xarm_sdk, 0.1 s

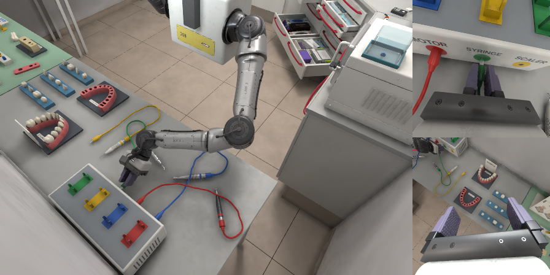R 347 -502 1294, 63 41 -67, 67 -72 19, 94. L 658 148 860, 80 2 -60, 3 -100 0, 16. Base. Camera 828 646 1688, -49 -38 -79, -63 78 1
right.set_servo_cartesian([347.4, -501.6, 1294.3, 164.3, -46.3, 54.1])
right.set_gripper_position(850)
left.set_servo_cartesian([658.3, 147.5, 859.8, -179.8, -52.8, 1.5])
left.set_gripper_position(148)
base.move(0.0, 0.0, 0.0)

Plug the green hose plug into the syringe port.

right.set_servo_cartesian([347.5, -501.7, 1294.4, 164.3, -46.3, 54.1])
left.set_servo_cartesian([667.7, 147.9, 860.9, -180.0, -53.0, 1.6])
left.set_gripper_position(3)
